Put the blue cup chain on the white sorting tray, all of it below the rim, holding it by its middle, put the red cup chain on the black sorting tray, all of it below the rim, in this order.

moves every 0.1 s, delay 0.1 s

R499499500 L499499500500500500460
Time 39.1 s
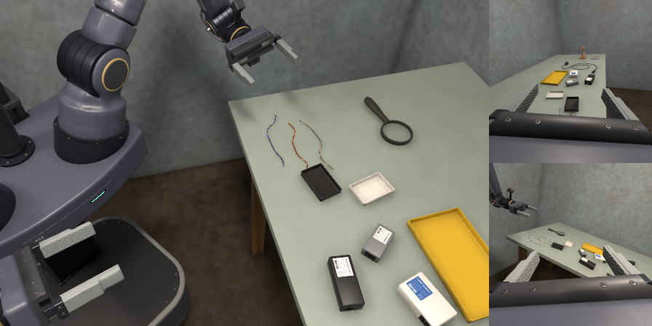C550 R452633324580507559557466426110e366562304 L517651445555507417417516447110e460575477

L499501500501500501460
L499503499503500502460
L498507498506501504500
L498513497509501506460
R498500500 L498518496512501508460
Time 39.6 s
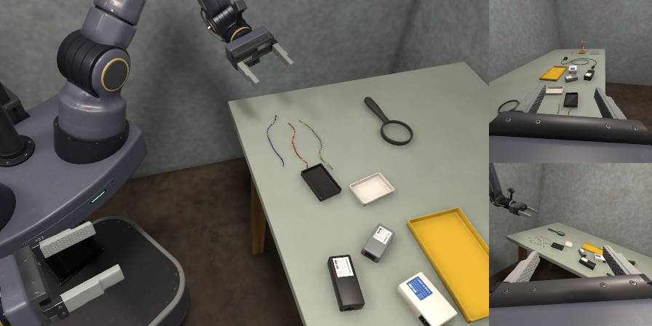C550 R452633324580507559558466426110e366562304 L517653445554514417416516448077e460573476

L498520496514502509460
L498521496515502510460
L498522496514501511468
L498523496515501511500
L498523496515502511500
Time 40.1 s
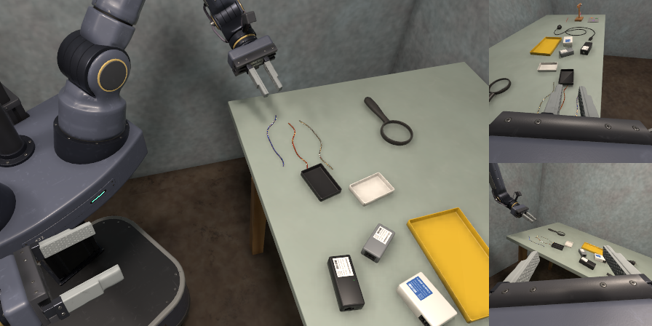C550 R451633324580507559558466426110e366562304 L517665443547543423412513454024e460569470

L499522496516502511500
L499522497516502510500
L498522497515502510500
L498523498515501511500
L499523498515501511500
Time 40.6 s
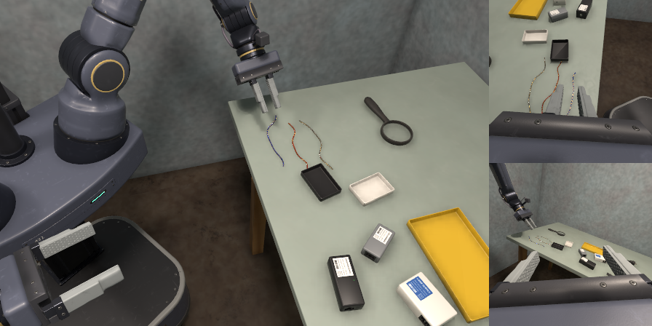C550 R451633324580507559558466426110e366562304 L517677441533570437409508460024e462567465

L499523498515502510500
L499521498514502510500
L499519499513501509500
L499515499511501507500
L499510500507501504500
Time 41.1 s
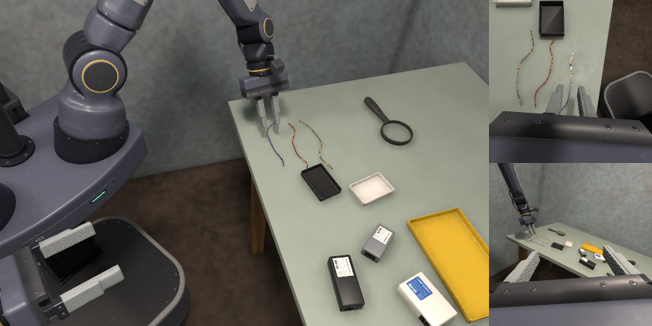C550 R452633323580507559557466426110e366562304 L517688440518588456407501464024e468568459

L499505500504500502500
hold
hold
hold
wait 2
L497499500
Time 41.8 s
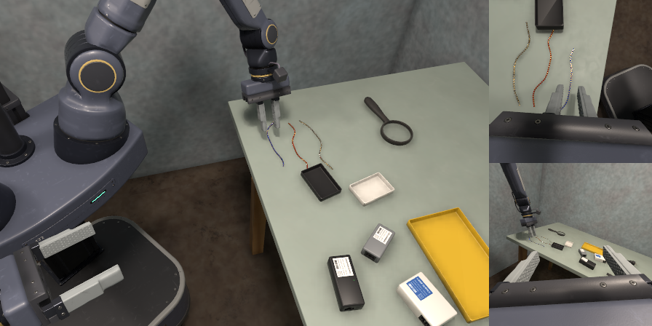C550 R451633324580507559558466426110e366562304 L517690440516591461407500464024e471568457

hold
hold
hold
L500505500
L500511500
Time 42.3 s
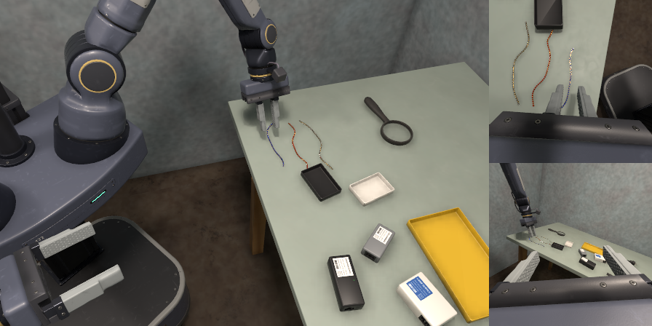C550 R451633324580507559558466426110e366562304 L516690440516591461407500464024e470568457

L500518500500499501500
L500520500
L500517500
L499511500
L499507500
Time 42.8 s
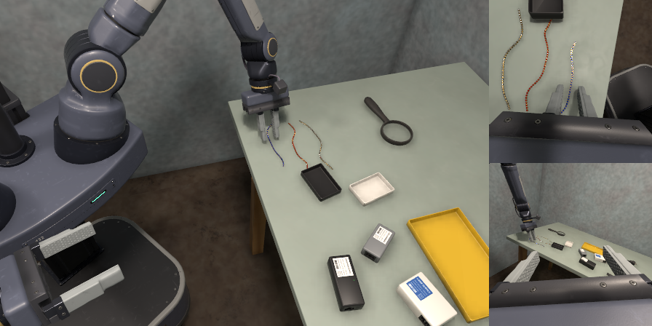C550 R452633324580507559558466426110e366562304 L517699440515591461407499463024e476574459

L499505500
L499503500
hold
hold
L499501500500500500482
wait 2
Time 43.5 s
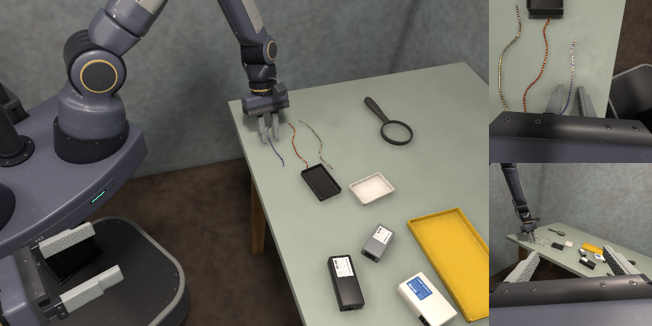C550 R451633323580507559558466426110e366562304 L517701440515591461407500463023e477576460

hold
hold
hold
R499499500
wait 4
L498496499
L498490499
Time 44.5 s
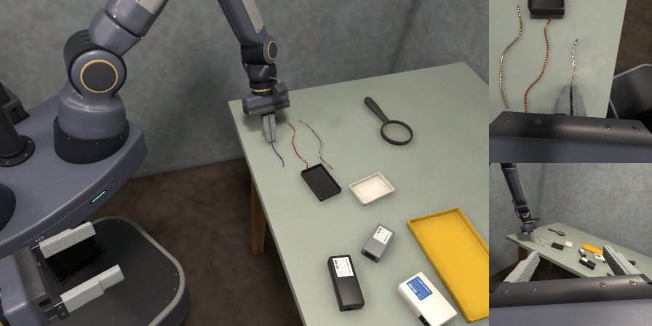C550 R452633323580507559558466426110e366562304 L517701440516591461407500463002e477576460

L499479500
L498469500
L499459500500498499500
L500453500499495499500
L503450498499493499500
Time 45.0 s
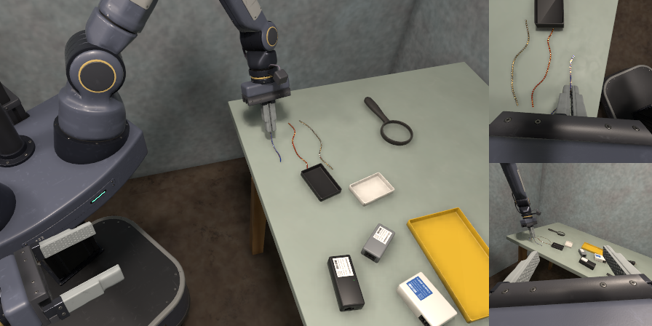C550 R452633324580507559558466426110e366562304 L517689439516591461407500462002e470568456

L508454495498493499500
L521464487498493499500
L533478481498493499500
L540491475499493499500
L542497474499493499500e521511497
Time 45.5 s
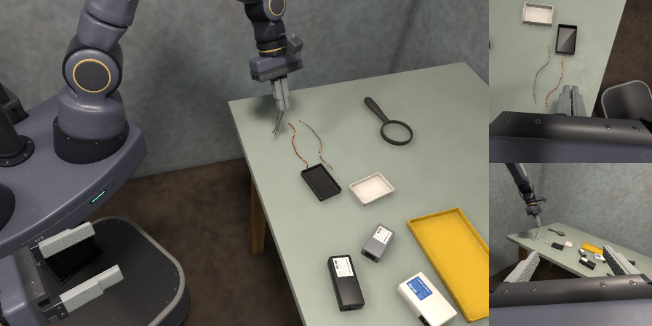C550 R451633323580507559557466426110e366562304 L525669435523589461413500451002e459559450

L543499474498493499500
L542499475498492498500
L543499473498492498500
L542499474498492498500
L542499475499493498500
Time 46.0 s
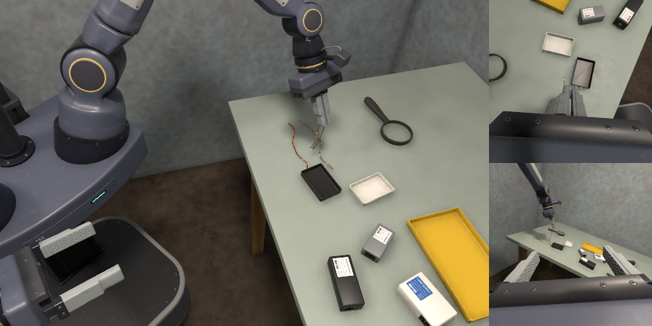C550 R452633324580507559557466426110e366562304 L548669420529588462420500440002e472565446

L543498474499493498500
L542498473499492498500
L541499475498492498500
L536499478498493498500
L530499482499495499500
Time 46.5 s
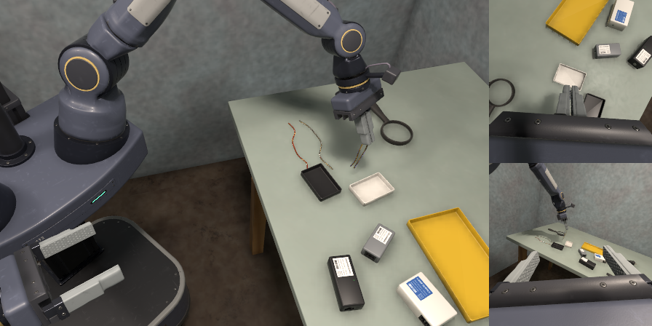C550 R452633323581507559557466426110e366562304 L570668407536586464429500430002e484574436

L520498488500497499500
L511499493500498499500
L504499497
hold
hold
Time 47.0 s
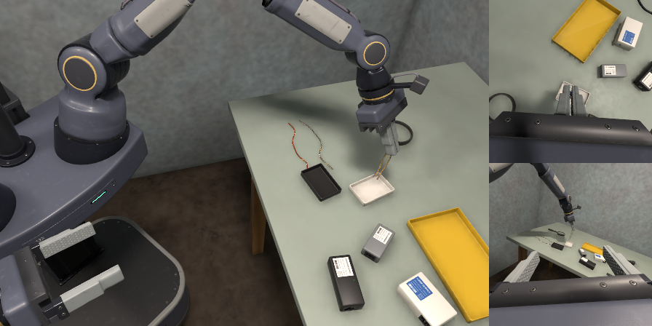C550 R452633324580507559558466426110e365562304 L580669400538586465433500426002e489579430

hold
hold
hold
hold
hold
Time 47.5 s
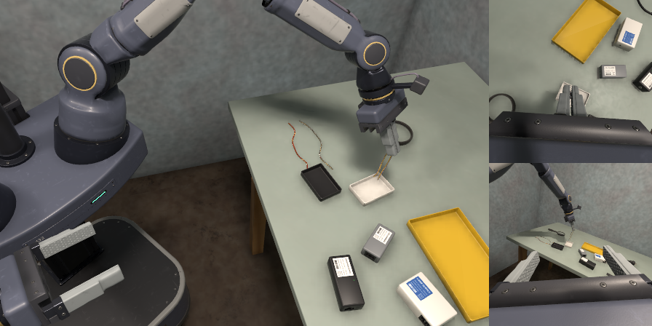C550 R452633323580507559558466426110e366562304 L580669400539585465433500426002e489579430

hold
hold
hold
hold
hold
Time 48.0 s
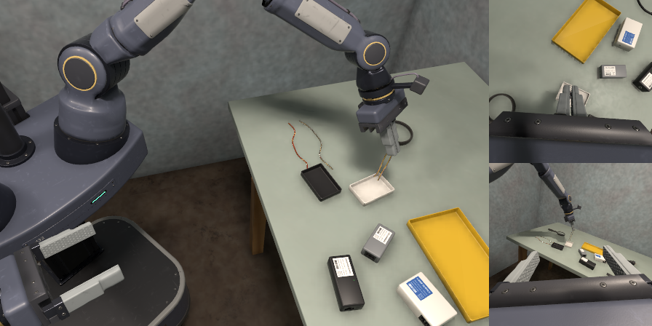C550 R452633323580507559558466426110e366562304 L580668400539585465433500426002e489579430

hold
hold
hold
hold
hold
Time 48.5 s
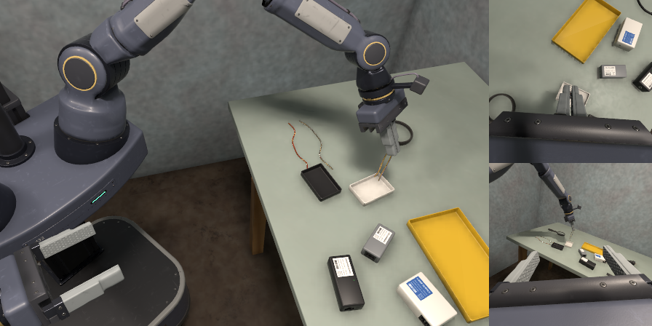C550 R452633323580507559558466426110e366562304 L580668400539585465433500426002e489579430

hold
hold
hold
hold
hold
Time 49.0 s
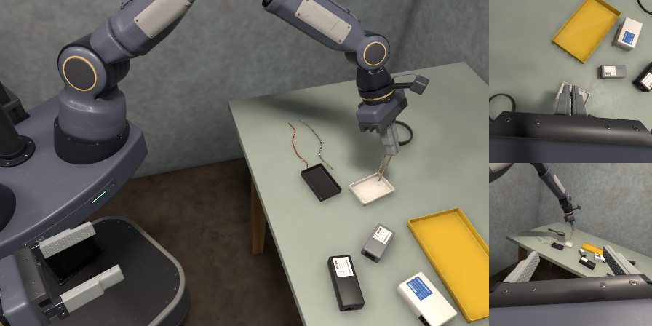C550 R452633323580507559558466426110e366562304 L580668400539585465433500426002e489579430

hold
hold
hold
hold
hold
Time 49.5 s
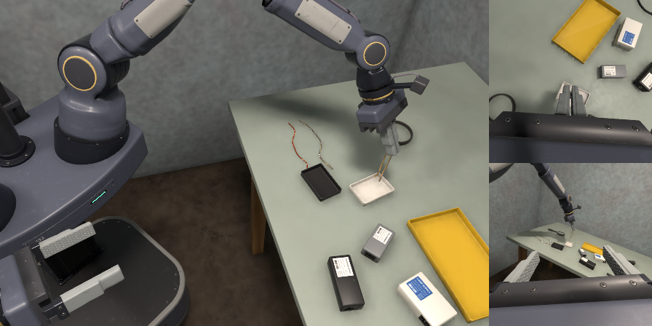C550 R452633323580507559558466426110e366562304 L580669400539585465433500426002e489579430

hold
hold
hold
hold
hold
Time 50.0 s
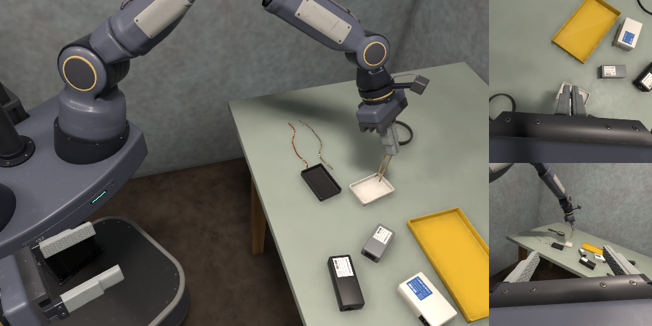C550 R452633323580507559558466426110e366562304 L580669400539585465433500426002e489579430

hold
hold
hold
hold
hold
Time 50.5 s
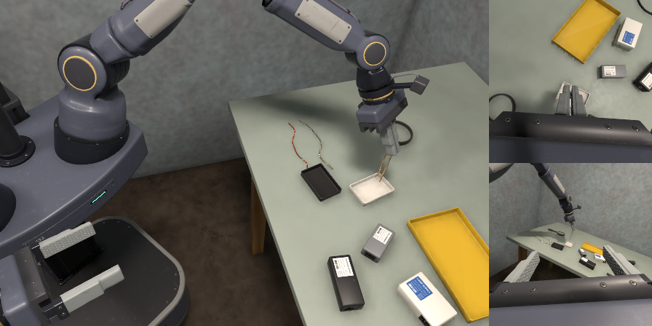C550 R452633323580507559558466426110e366562304 L580668400539585465433500426002e489579430

hold
hold
hold
hold
hold
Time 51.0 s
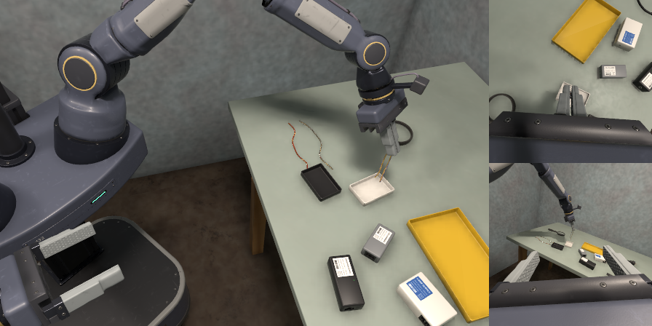C550 R452633323580507559558466426110e366562304 L580669400539585465433500426002e489579430

hold
hold
hold
hold
hold
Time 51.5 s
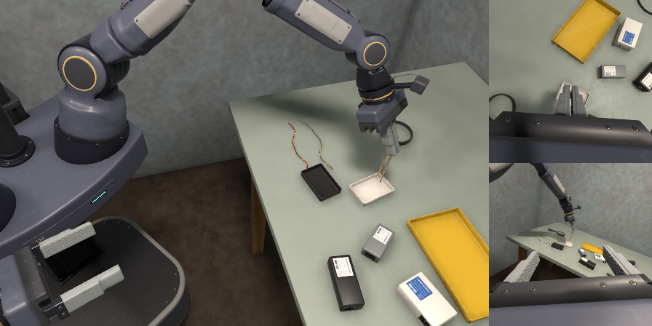C550 R452633323580507559558466426110e366562304 L580669400539585465433500426002e489579430

hold
L500502501
L500506501
L500512501
L499518501
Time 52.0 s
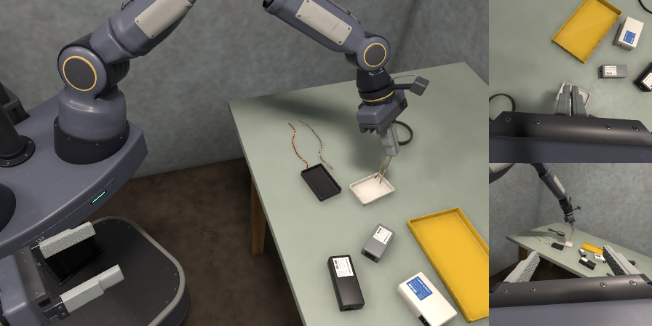C550 R452633323580507559558466426110e366562304 L580670400539585465433500426002e490580430

L497521501
L495521500
L492521498
L490521498
L489520498
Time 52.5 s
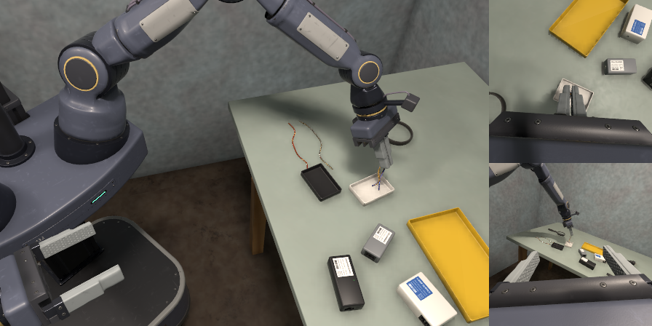C550 R452633323580507559558466426110e366562304 L579681400539585465433500426002e493584430

L489519497
L489521495
L491520496
L495520495
L498519494
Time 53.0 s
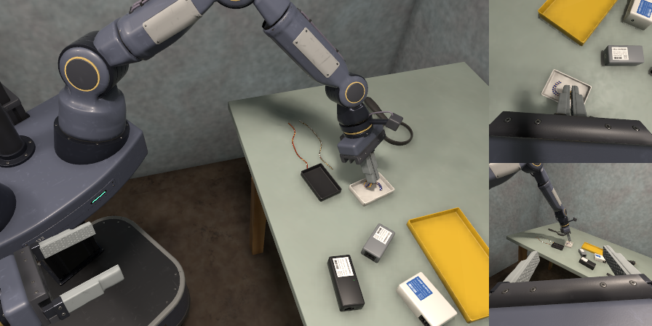C550 R452633323580507559558466426110e366562304 L574692399539585465433500426002e495588431

L499514495
L499508497500500500506
L500502499
hold
L499499500
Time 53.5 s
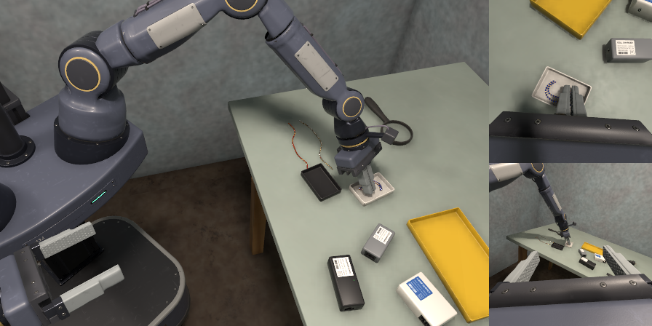C550 R452633323580507559558466426110e366562304 L574698397538586465433500426006e498592430

hold
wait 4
L499492500500500500507
L498484501500500500517
L491475506500504500500e490483510
L483470514501508500500e485478518
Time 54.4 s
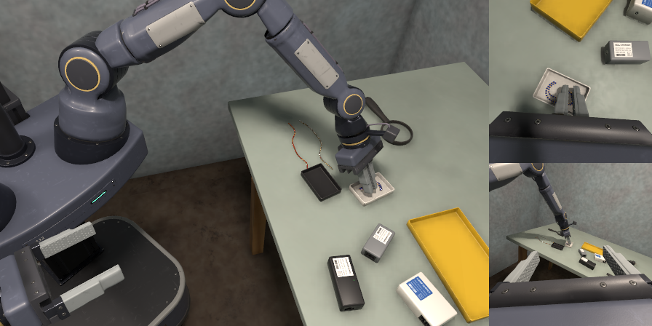C550 R452633323580507559558466426110e366562304 L574696396538586465433500426007e497590430

L471480525502512501500e483479527
L461495531502514501500
L457503536502515502500
L456504537502515502500
L456503535502515502500
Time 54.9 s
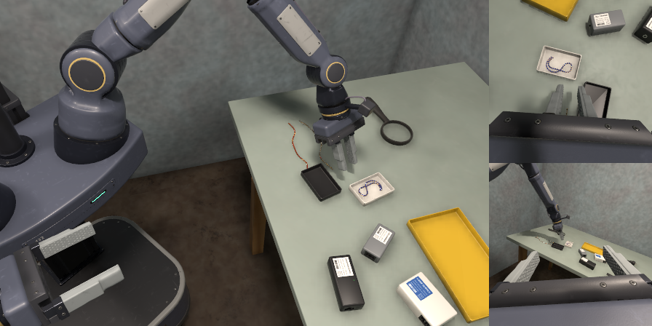C550 R452633324580507559558466426110e366562304 L559689410530587461419501441024e488581445

L455504536502515502500
L457503535502514502500
L461503531502512501500
L472502523501509501500
L482502514501506501500
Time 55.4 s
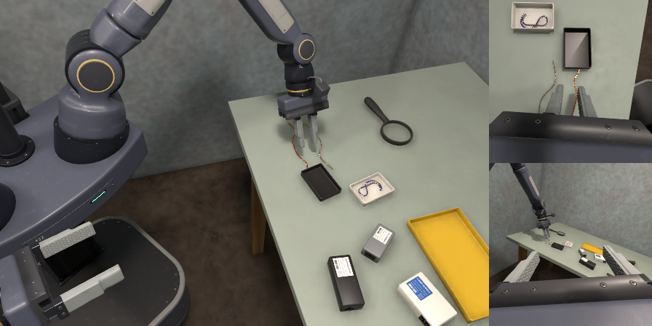C550 R452633324580507559558466426110e366562304 L537691428517589458407501463024e479576457

L492500507
hold
L498499500
hold
L499500500
L499505500
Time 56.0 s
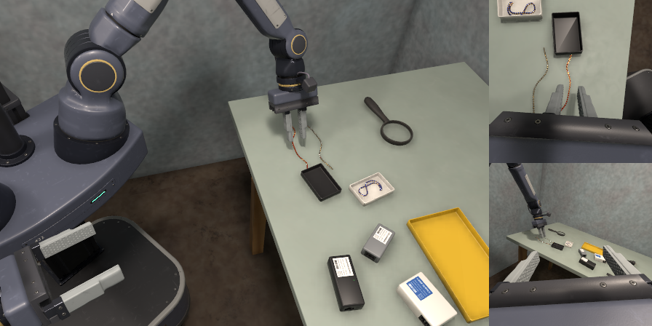C550 R452633324580507559558466426110e366562304 L533691432514590458405500468024e478575459

L499511500
L499516500
L500518500500501500500
L500515500
L499510500
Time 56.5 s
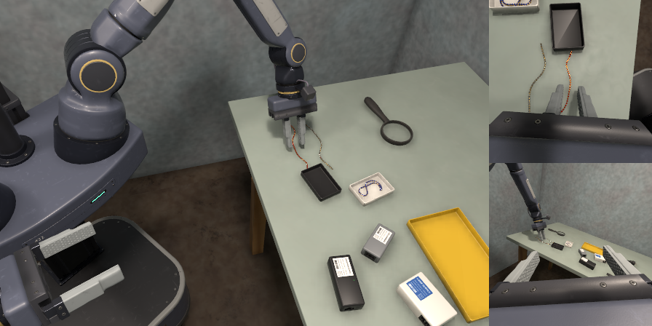C550 R452633324580507559558466426110e366562304 L533698432514590458405500468024e481580460

L499506500
L499504500
L499502500
L499502500500500500482
hold
hold
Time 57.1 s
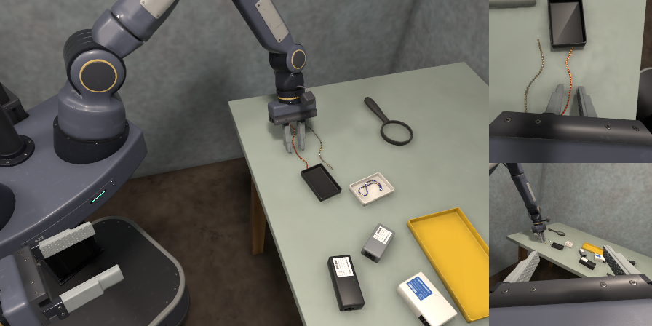C550 R451633323580507559558466426110e366562304 L533701432514590458405500469024e483582461

hold
hold
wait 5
L500498499
L500493498
L501484496e493491498
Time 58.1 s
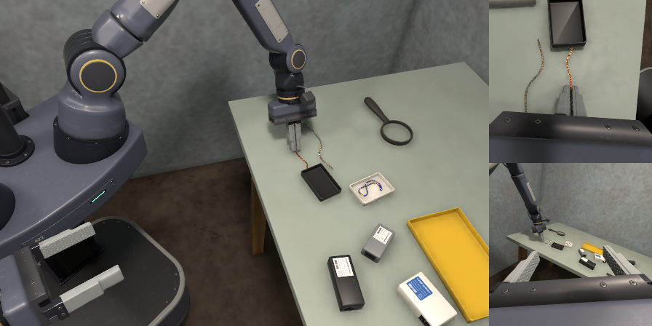C550 R452633323580507559558466426110e366562304 L533701432514590458405500469002e483582461

L500476494
L501474494500499500500
L501475493
L501477494499497500500
L501478495499495500500
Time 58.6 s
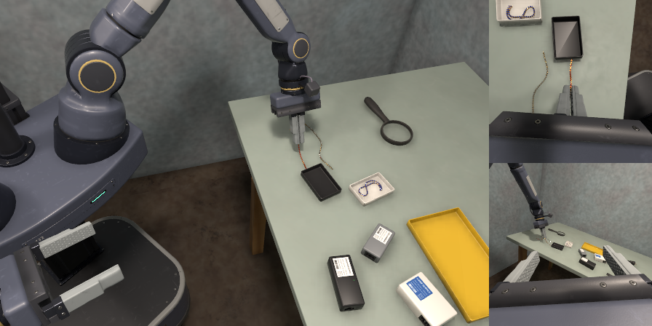C550 R452633324580507559558466426110e366562304 L534691429514590458405500468002e478576458

L501480496500493500500
L501480495500493500500
L502479495500493499500
L502478495499493499500
L504476491499492500500
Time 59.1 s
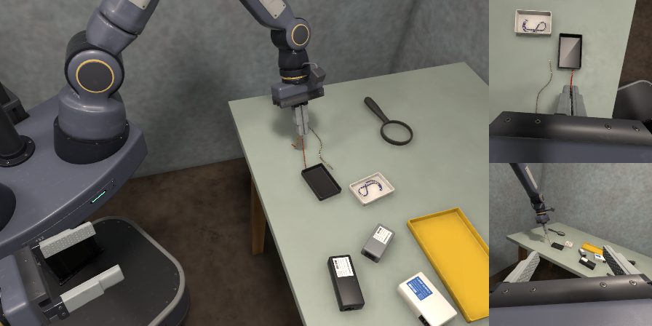C550 R452633323580507559558466426110e366562304 L535680426519590460409500457002e472569454

L507474485500490500500
L513477475500488499500
L517484468499486499500
L520492464499486500500
L520497465499486500500
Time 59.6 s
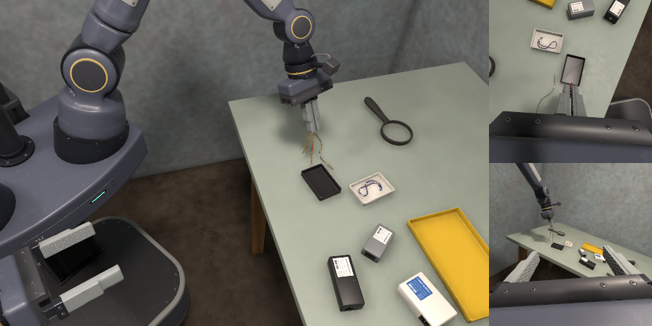C550 R452633323580507559557466426110e366562304 L540669416527589463419500441002e468563448

L518499468500488499500
L514499475500490499500
L509499483500493499500
L505499490499496499500
L502499496
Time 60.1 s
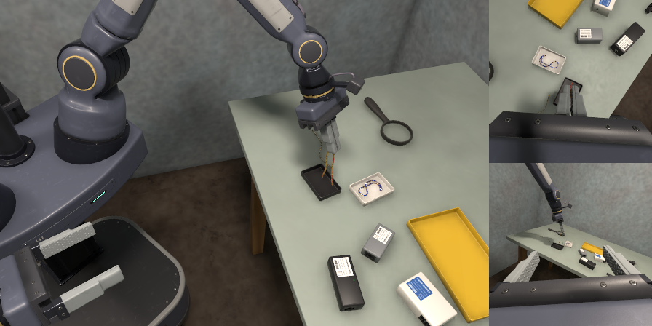C550 R452633323580507559558466426110e366562304 L549669401534589469433500426002e473564437

L500499499500499500500
L499499500
hold
hold
hold
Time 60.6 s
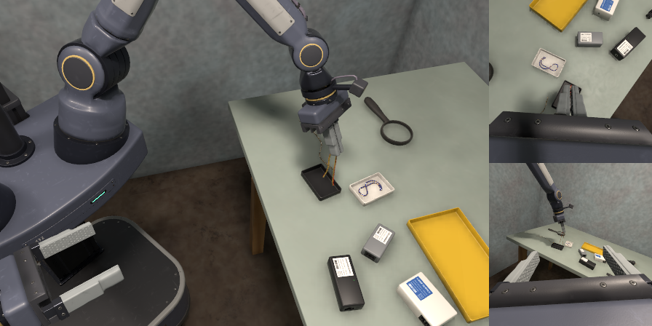C550 R452633323580507559557466426110e366562304 L550669400535588469434500425002e473564436

hold
L499499501
hold
hold
hold
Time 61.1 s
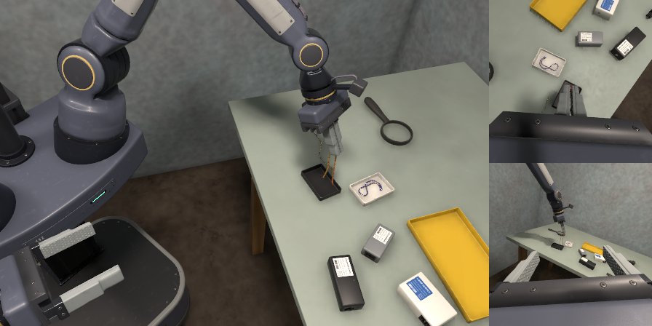C550 R452633323580507559558466426110e366562304 L550669400535588469434500425002e473564436

hold
hold
hold
hold
hold
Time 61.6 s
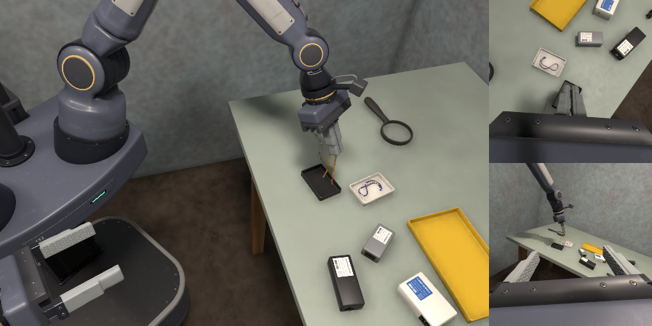C550 R452633323580507559558466426110e366562304 L550669400535588469434500425002e473564436

hold
hold
hold
hold
hold
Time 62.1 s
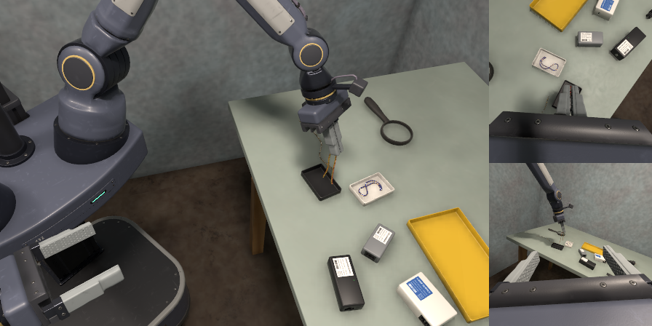C550 R452633323580507559558466426110e366562304 L550669400535588469434500425002e473564436

hold
hold
hold
hold
hold
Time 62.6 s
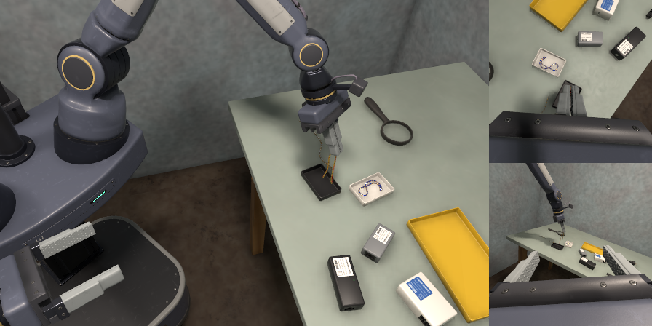C550 R452633323580507559558466426110e366562304 L550669400535588469434500425002e473564436

hold
hold
hold
hold
hold
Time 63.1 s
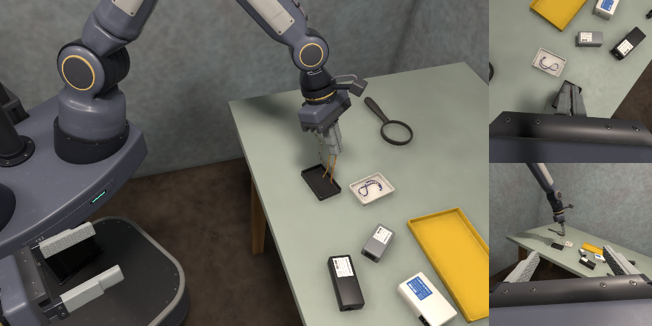C550 R452633323580507559558466426110e366562304 L550669400535588469434500425002e473564436

hold
hold
hold
hold
hold
